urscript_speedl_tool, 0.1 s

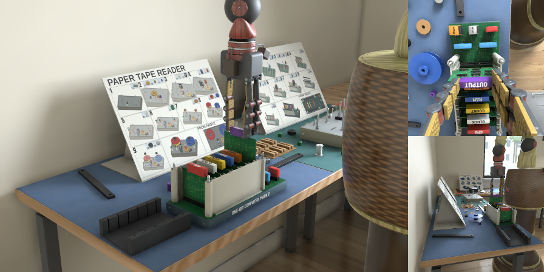R 85 352 1131, 0 100 0, 73 0 -69, 52. Base. Camera 538, 0 32 95, 100 1 0

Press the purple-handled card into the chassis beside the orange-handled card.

speedl(in_tool([-0.003, -0.004, 0.101, 0.00, 0.00, 0.00]), a=5)
rq_move(171)
set_base([0.000, 0.000, 0.00])
